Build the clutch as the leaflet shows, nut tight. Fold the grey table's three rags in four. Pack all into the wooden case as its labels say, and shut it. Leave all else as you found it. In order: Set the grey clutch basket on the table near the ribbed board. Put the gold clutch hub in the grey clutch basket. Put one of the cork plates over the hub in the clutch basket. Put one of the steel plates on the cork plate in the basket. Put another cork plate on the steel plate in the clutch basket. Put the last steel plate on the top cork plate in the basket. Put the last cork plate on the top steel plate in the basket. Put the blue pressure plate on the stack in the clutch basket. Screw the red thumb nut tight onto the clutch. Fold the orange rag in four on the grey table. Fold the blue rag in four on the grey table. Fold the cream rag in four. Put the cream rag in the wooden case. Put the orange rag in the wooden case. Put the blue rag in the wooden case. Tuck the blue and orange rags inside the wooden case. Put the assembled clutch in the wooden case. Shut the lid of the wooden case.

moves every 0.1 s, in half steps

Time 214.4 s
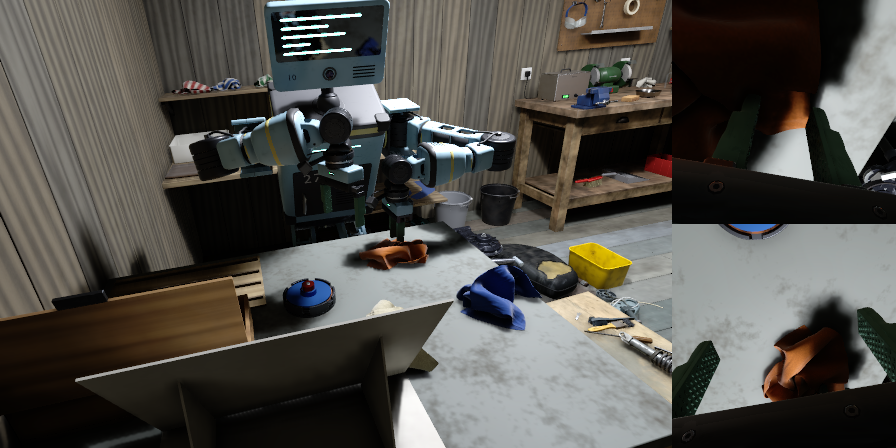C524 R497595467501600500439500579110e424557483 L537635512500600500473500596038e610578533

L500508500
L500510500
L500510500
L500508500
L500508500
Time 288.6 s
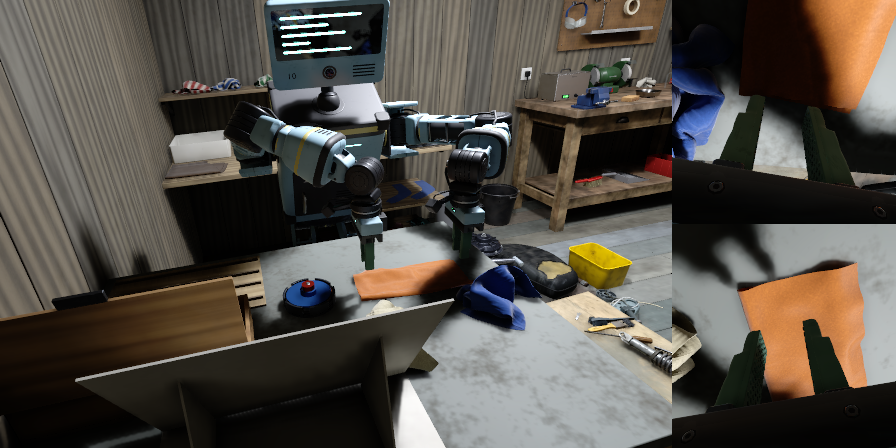C524 R510620454499600500485499599031e446542489 L568620462500600501486499599031e605563528

R508538456 L506538451
R503538474498502499500 L504538472
R501538485 L502538483
R502536488 L501534485
R503522490 L500522491
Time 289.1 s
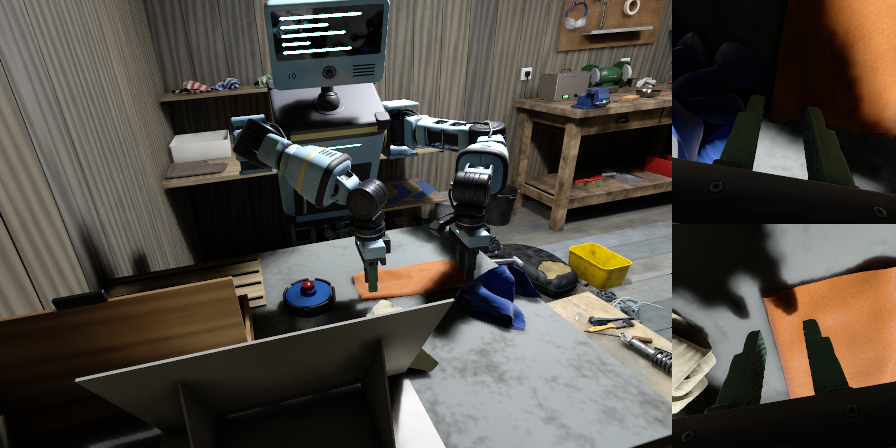C524 R511631446500600500487500599031e450551487 L569630453500600501487499599031e600568523

hold
R500498500500500500500 L500498500
L500498500
R500502500 L500502500
R501512498 L502512501
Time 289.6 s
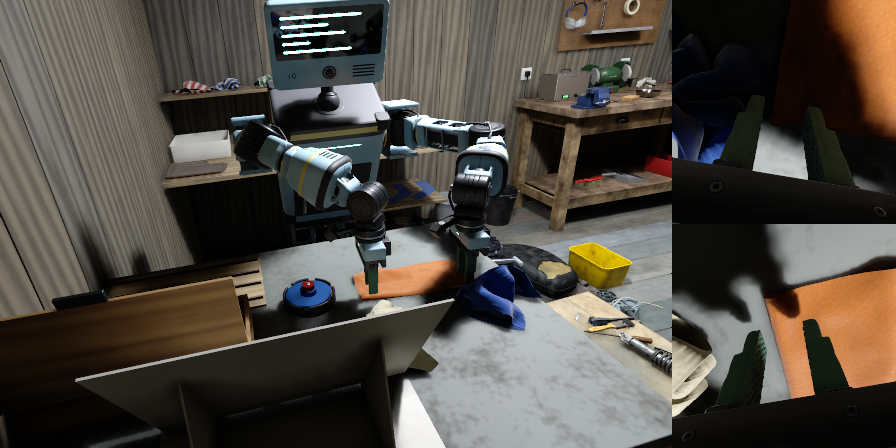C524 R511632446500600500487500599031e450552487 L569631453501600500487500599031e599569523

R502522496 L503522504
R504528497 L504528505499500502500
R503528499 L505528503499498502500
R501516498 L504516502e502500501
L500504500
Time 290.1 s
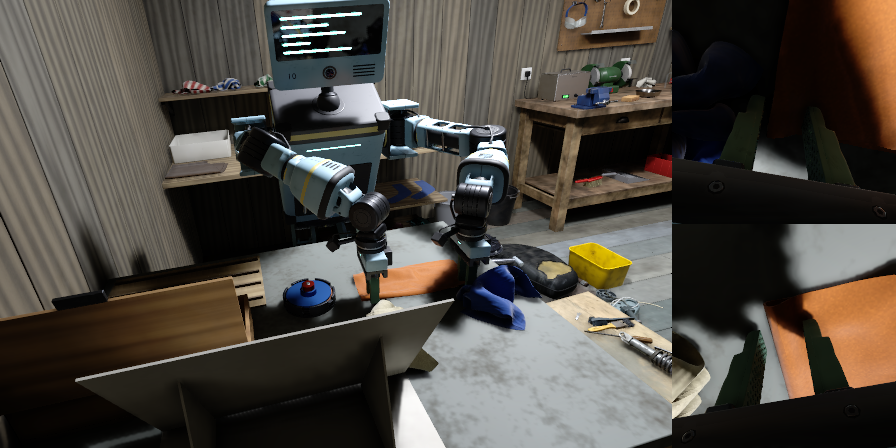C524 R512637445500600500487500599031e452556486 L570637454500600500487500599031e600571524

R500500500
hold
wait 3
R499500497
hold
R500500500
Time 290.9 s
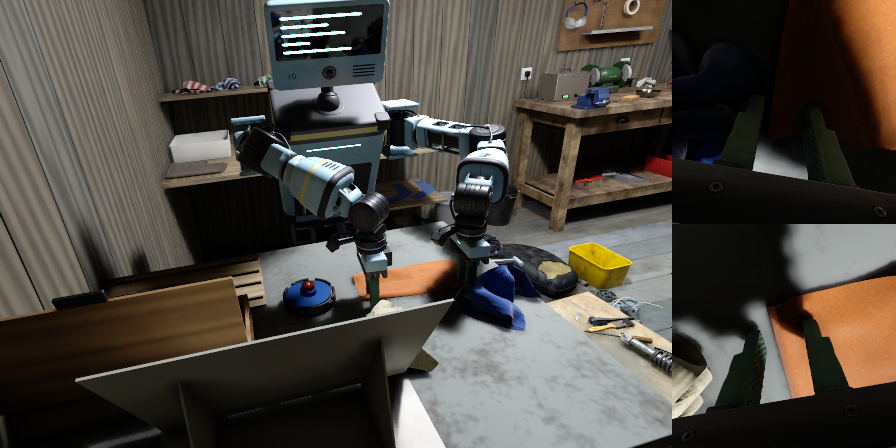C524 R512637445500600500487500599031e452556486 L570636454500600500487500599031e600571524

hold
hold
R500502500 L500502500
R500504500 L500504500
R500506500 L500508500
R500508500 L500508500
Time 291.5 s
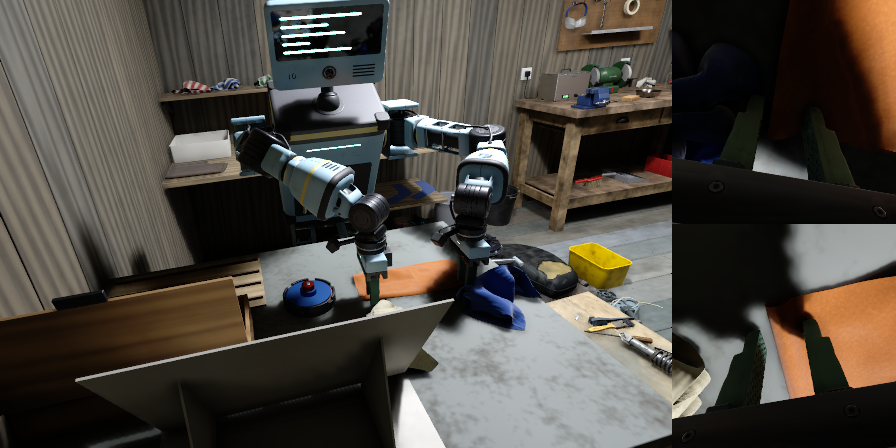C524 R512638445500600500487500599031e452557486 L570637454500600500487500599031e600571523

R500508500 L500510500
R500510500
R500510500500500500495 L500510500500500500494
R500508500
hold
L501508498
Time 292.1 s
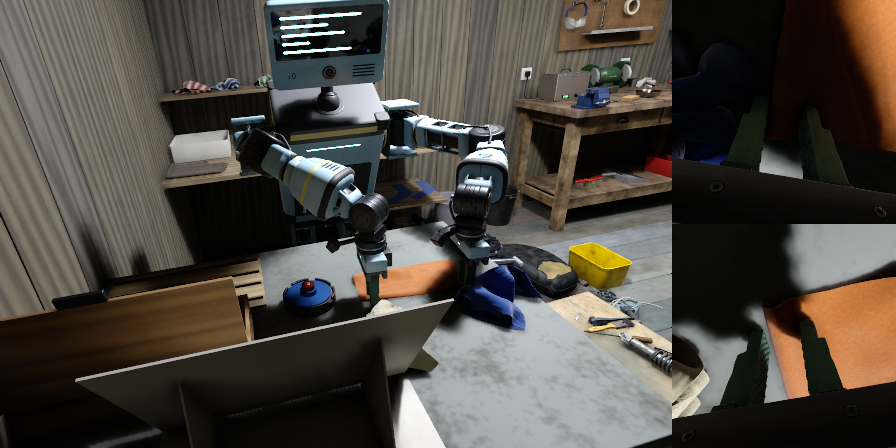C524 R512638445500600500487500599026e452557486 L570637454500600500487500599026e600571523

R501508498500500500495 L501508498500500500495
hold
R499506497
hold
R501508498
hold
hold
hold
hold
hold
hold
L501510498
hold
L501508498
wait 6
L501510498
hold
L501508498
hold
hold
hold
hold
L501510498
hold
hold
L501508498
hold
hold
hold
hold
L501510498
hold
hold
L501508498
hold
hold
hold
L501510498
hold
L501508498
hold
hold
hold
L501510498
hold
R499508497500500500494 L501508498500500500494
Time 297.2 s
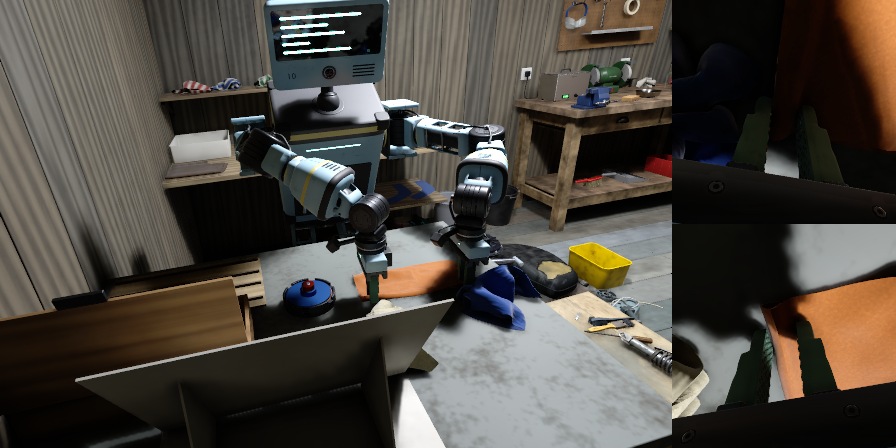C524 R512638445500600500487500599021e452557486 L570637454500600500487500599021e600571523

hold
hold
hold
R501508498500500500494 L500510500499500502495
hold
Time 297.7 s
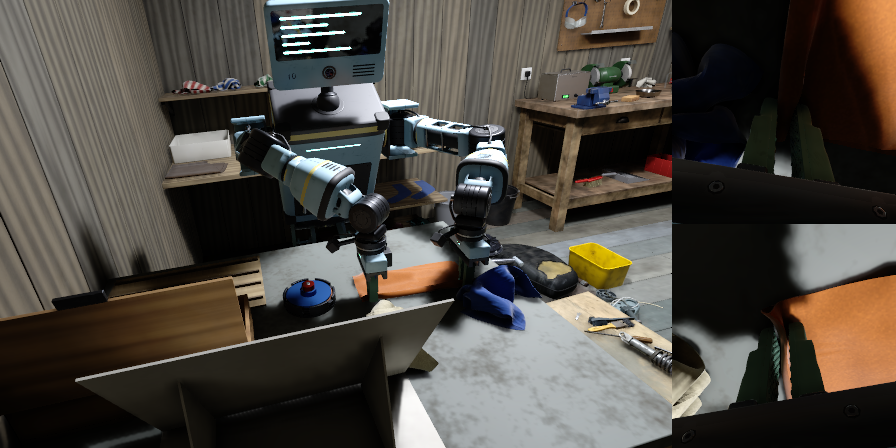C524 R511638445500600500487500599010e452557486 L570637454500600500487500599012e600571523

L502508501
hold
R500508500500500500497 L500510500500500500495
hold
R500508500500500500503 L502508501
hold
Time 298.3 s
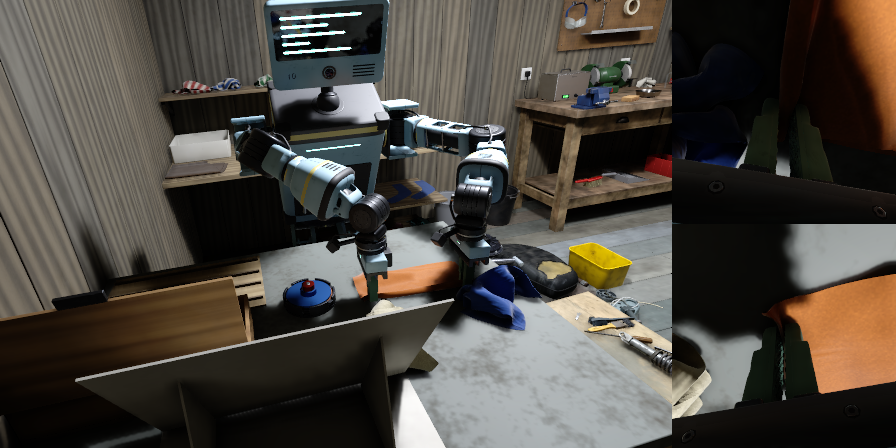C524 R511638445500600500487500599005e452557486 L570637454500600500487500599010e600571523

R500508500500500500495 L502508501500500500495
hold
L501510503500500500495
L501508503502500501495
hold
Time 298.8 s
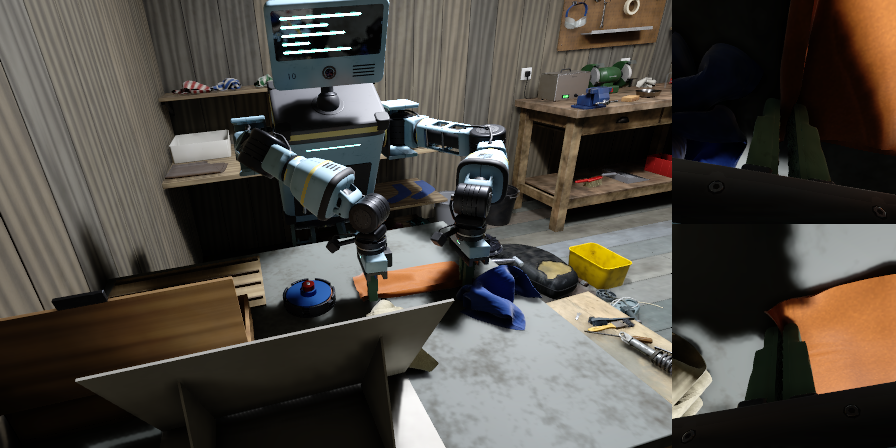C524 R511638445500600500487500599002e452557486 L570637454500600499487500599008e600571524

L500510500
hold
hold
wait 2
R499492506 L500494504
R499476511 L500478509501502498500
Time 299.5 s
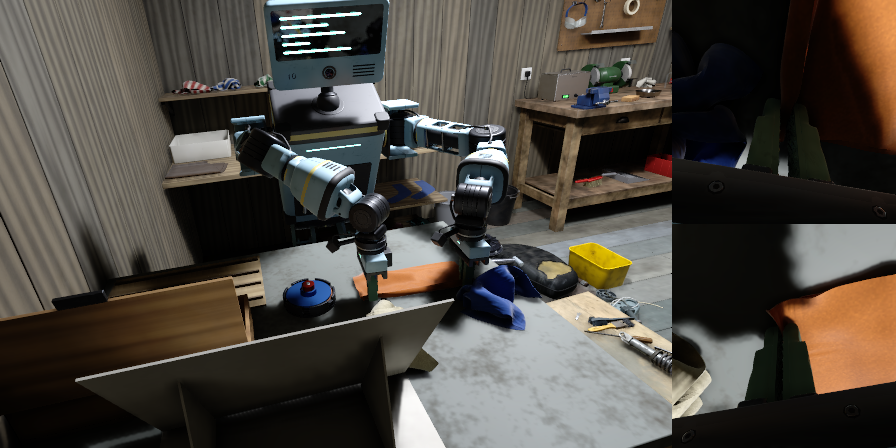C524 R511638445500600500487500599002e452556486 L570636454500600500487500599008e600571524

R499462511 L501466510
R498462512 L499462511
R499460511 L499462511
R499460511 L499462511
R499456511 L499458511
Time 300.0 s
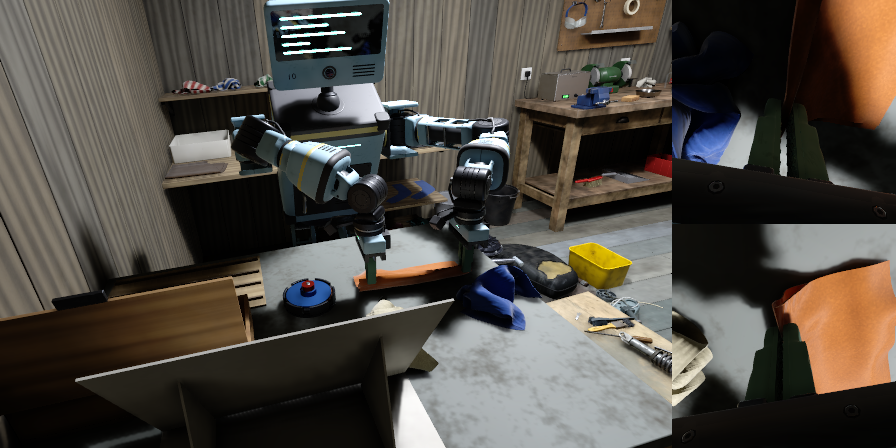C524 R511627448500600500487500599002e449549487 L570627457500600500487500599007e603566526

R498452512502498501500 L499450511
R496446511 L499446511
R496444511 L499446511
R496446511 L498446512
R497448510 L497446510
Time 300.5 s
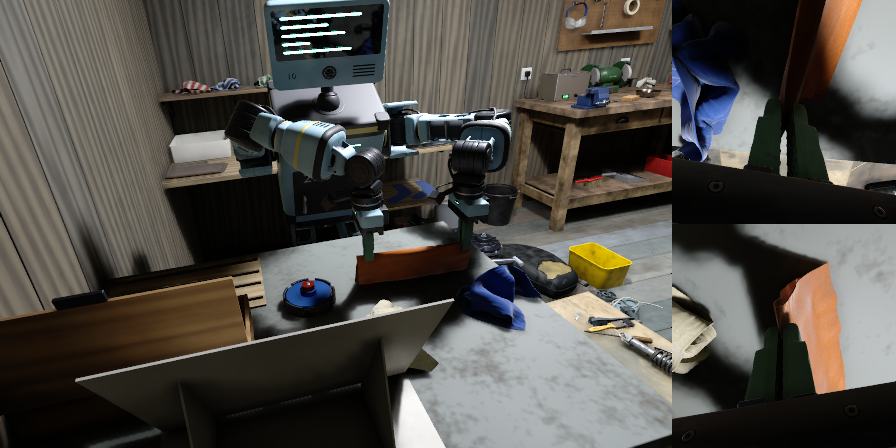C524 R510613451500600501487499599002e446540489 L569613460500600500487500599007e605560528

R498450499 L500450500
R501454489 L501454489
R501456485 L502456483e482474490
R500454484 L502454483
R500454484 L502454483
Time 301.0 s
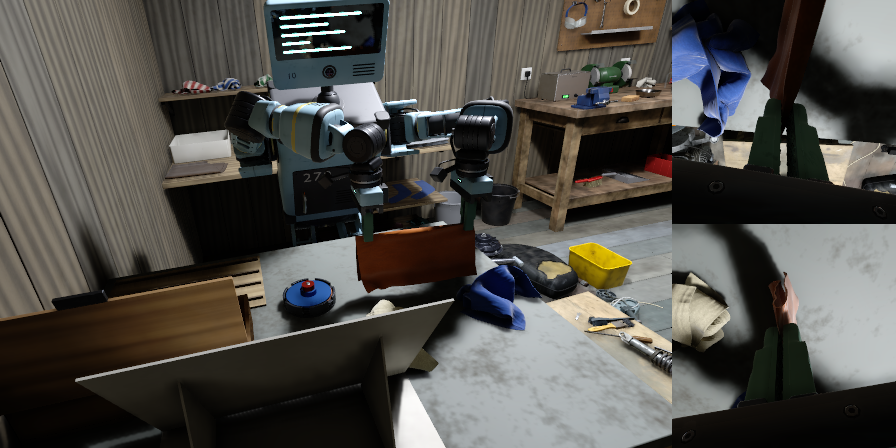C524 R510600449500600501486499599002e447536491 L570600458500600500487500599007e602553527

R501458485 L501458485
R501474489 L500474491
R499492497 L501492498
L503500499498500499500
hold
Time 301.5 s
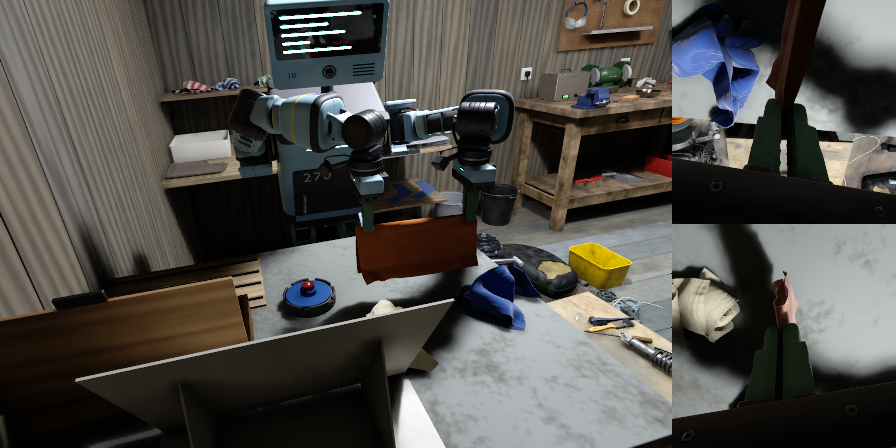C524 R510594447500600501486499599002e448535492 L570594456500600500487500599007e599551525

L500500500
hold
hold
hold
hold
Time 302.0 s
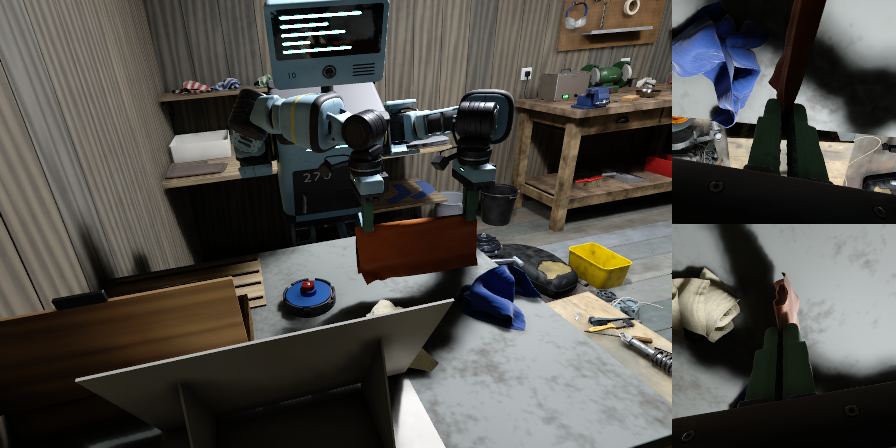C524 R510594447500600501487499599002e448535492 L570594456500600500487500599007e599551526

hold
hold
hold
hold
hold
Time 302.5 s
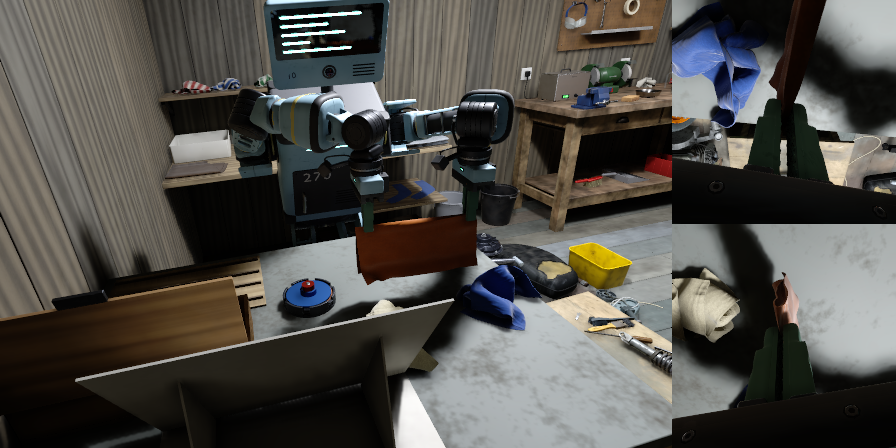C524 R510594447500600501487499599002e448535492 L570594456500600500487500599007e599551526

hold
hold
hold
hold
hold
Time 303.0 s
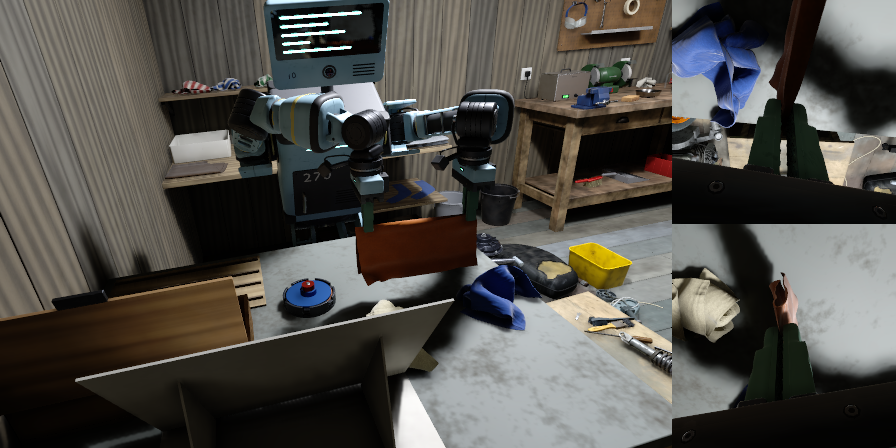C524 R510594447500600501487499599002e448535492 L570594456500600500487500599007e599551526

R494510519500498500500 L494510524500496500500
R489520542498494499500 L488520546500492500500
R485522553498492499500 L484524558502490501500
R484524555500492500500 L484524558502490501500
R485534553 L484534558
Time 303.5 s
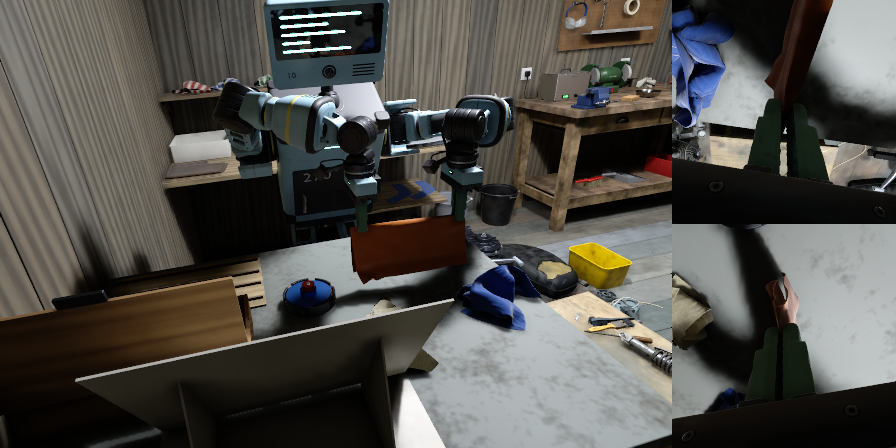C524 R507600459500600500481501598002e440531492 L566599468500600500480500598007e607553531

R484544555 L485542560
R483546557e479488505 L487546561e529512530
R484544558500498500500 L487546561
R484546558 L485546560
R483546557 L485546560
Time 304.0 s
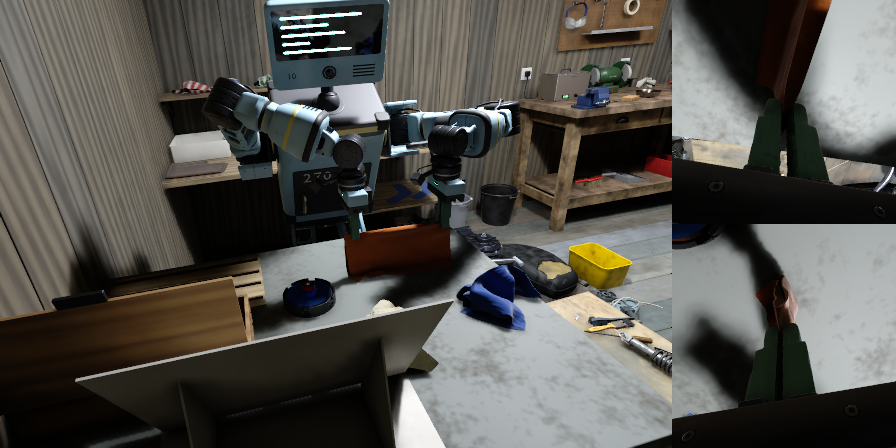C524 R503612474500600499480501598002e435528493 L562612484500600500480500598007e615557539

R484548550 L486546554
R486550547 L489550549
R488550543 L491550545
R488550543 L489550544
R488550543 L489550544
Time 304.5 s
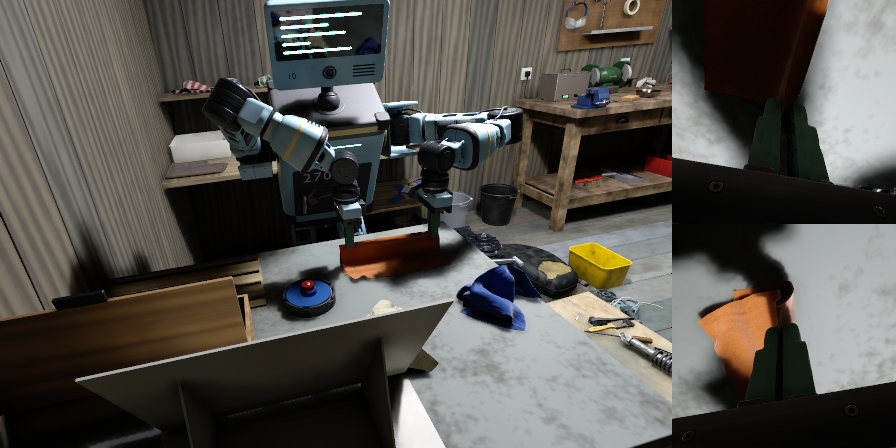C524 R500624485501600500480500598002e435529493 L559623496500600500480500598007e619563544

R489550542e531490510 L489550544e508516511
R491542529e538478518 L494540531
R493532517e536482517 L498530517
R494526511e531488515 L499526511
R495524509500500500520e530494512 L498524508500500500515
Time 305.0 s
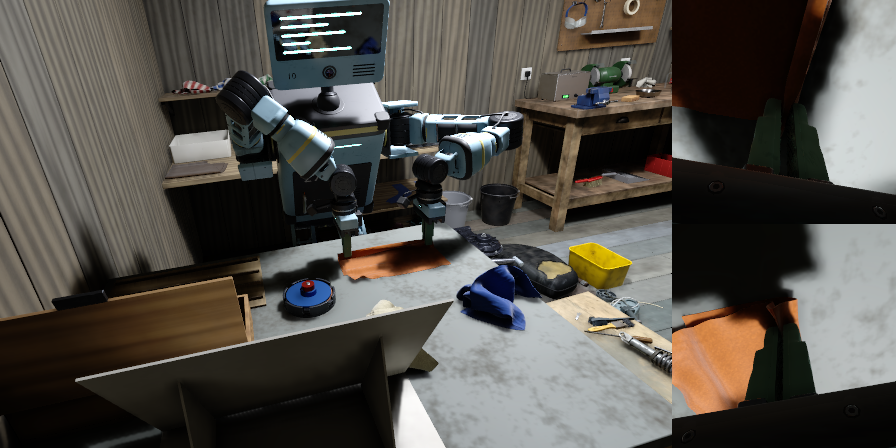C524 R498635493501600500480500598002e443525496 L557634504500600500480500598007e620567545

R498516504e519496508 L499516506
hold
R501500498
hold
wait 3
R499498502500500500505 L500500500500500500506
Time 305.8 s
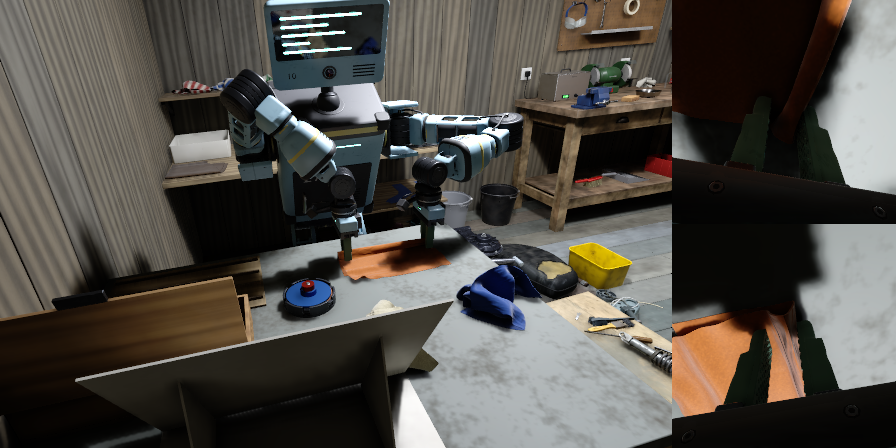C524 R498636493501600500480500598022e445525497 L557636504500600500480500598022e621568545

R500498509e509490509 L498498508
R499498515e516482516 L498498517
R496498520e517480519 L498496520
R495494518502500501506e513480518 L497494519501500498511
R496478511e499480515 L497480510
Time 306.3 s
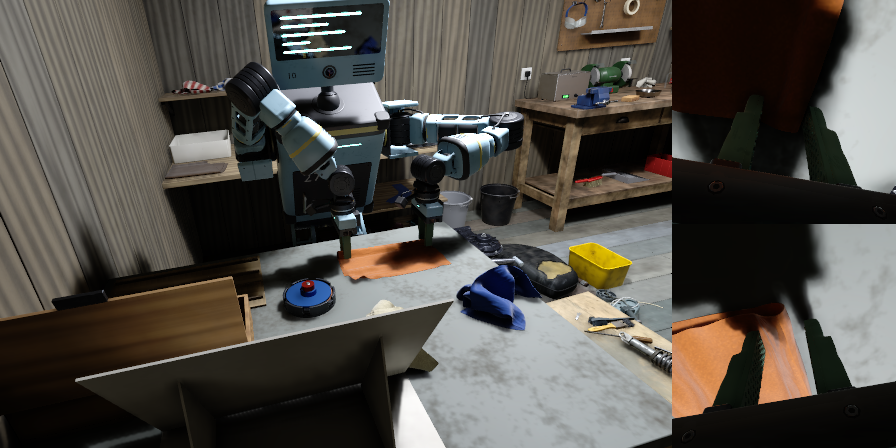C524 R497636497500600500480500598033e448521501 L556635508500600500480500598033e621567547

R500462504e482478513 L498464504
R499454502e475480509 L500456500
R502454496500500500505e473482508 L504454497500500500506
R511454476e475492500 L516454484
R519454456e479504493 L531454469
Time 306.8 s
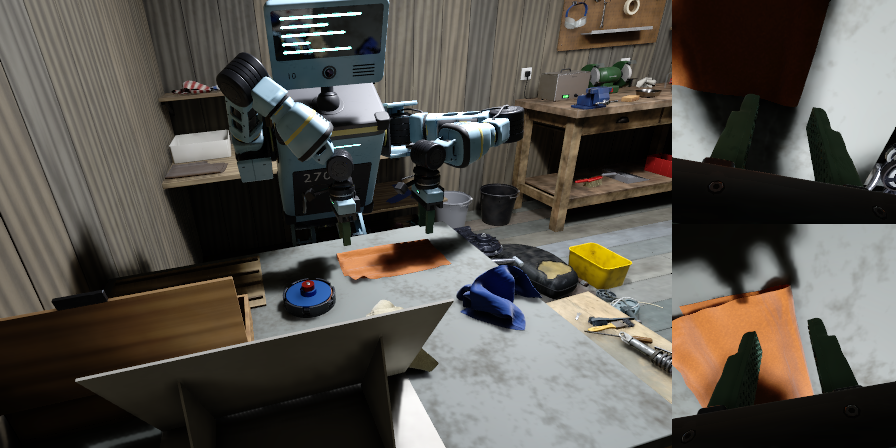C524 R498624496500600500480500598038e442516503 L558624507501600500481500598039e622562548

R524452447e481512485 L538454459
R524454447e478522477 L538456459
R525454445e486522479 L537452461
R523460449e493522483 L535458465
R515474469e497514489 L524474477
